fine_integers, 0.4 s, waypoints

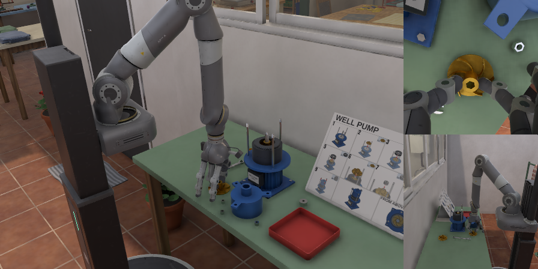R 348 -149 35, 0 0 -100, -91 -42 0, 21, tips 0 -24 175, 30 95 176, 0 21 177, -30 95 177. Camera -330 -1245 891, 44 78 -45, 85 -53 -8
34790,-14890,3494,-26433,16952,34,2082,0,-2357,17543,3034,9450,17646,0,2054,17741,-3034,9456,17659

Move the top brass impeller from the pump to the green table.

34789,-14895,3502,-26437,16921,32,3284,0,-3236,17554,3034,10146,17300,0,3020,17758,-3034,10154,17312
